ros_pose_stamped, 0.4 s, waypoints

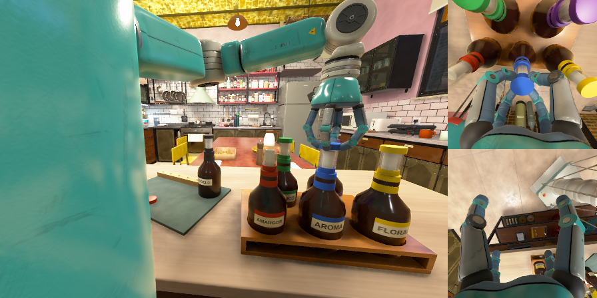R 306 -297 304, 0 0 -100, 0 100 0, 126, tips 0 -73 123, 72 0 123, 0 72 123, -72 0 123. L 477 231 241, 0 -1 -100, 98 21 0, 30, tips 0 21 121, 21 0 121, 0 -23 121, -22 0 121. Base. Head 59 12. Camera 125 80 295, 51 84 -20, 86 -52 0
right_pose: {position: {x: 0.3062, y: -0.2973, z: 0.3039}, orientation: {x: -0.001, y: -1.000, z: -0.001, w: 0.000}}
right_gripper: {position: 0.1261}
right_thumb: {thumb_x: 0.0000, thumb_y: -0.0726, thumb_z: 0.1232}
right_index: {index_x: 0.0724, index_y: 0.0000, index_z: 0.1233}
right_middle: {middle_x: 0.0000, middle_y: 0.0724, middle_z: 0.1233}
right_ring: {ring_x: -0.0724, ring_y: 0.0000, ring_z: 0.1233}
left_pose: {position: {x: 0.4774, y: 0.2309, z: 0.2409}, orientation: {x: 0.628, y: 0.778, z: -0.004, w: 0.001}}
left_gripper: {position: 0.0300}
left_thumb: {thumb_x: 0.0000, thumb_y: 0.0209, thumb_z: 0.1213}
left_index: {index_x: 0.0213, index_y: 0.0000, index_z: 0.1214}
left_middle: {middle_x: 0.0000, middle_y: -0.0225, middle_z: 0.1214}
left_ring: {ring_x: -0.0222, ring_y: 0.0000, ring_z: 0.1214}
base: {forward: 0.0000, left: 0.0000, turn_left: 0.000}
head: {pan: 1.028, tilt: 0.202}

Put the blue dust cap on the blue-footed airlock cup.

right_pose: {position: {x: 0.3062, y: -0.2974, z: 0.3039}, orientation: {x: -0.001, y: -1.000, z: -0.001, w: 0.000}}
right_thumb: {thumb_x: 0.0000, thumb_y: -0.0725, thumb_z: 0.1232}
right_index: {index_x: 0.0723, index_y: 0.0000, index_z: 0.1233}
right_middle: {middle_x: 0.0000, middle_y: 0.0723, middle_z: 0.1233}
right_ring: {ring_x: -0.0723, ring_y: 0.0000, ring_z: 0.1233}
left_pose: {position: {x: 0.4777, y: 0.2311, z: 0.2333}, orientation: {x: 0.628, y: 0.778, z: -0.003, w: 0.002}}
left_gripper: {position: 0.0155}
left_thumb: {thumb_x: 0.0000, thumb_y: -0.0089, thumb_z: 0.1010}
left_index: {index_x: -0.0184, index_y: 0.0000, index_z: 0.0897}
left_middle: {middle_x: 0.0000, middle_y: 0.0185, middle_z: 0.0894}
left_ring: {ring_x: 0.0178, ring_y: 0.0000, ring_z: 0.0894}
base: {forward: -0.0001, left: 0.0000, turn_left: 0.000}
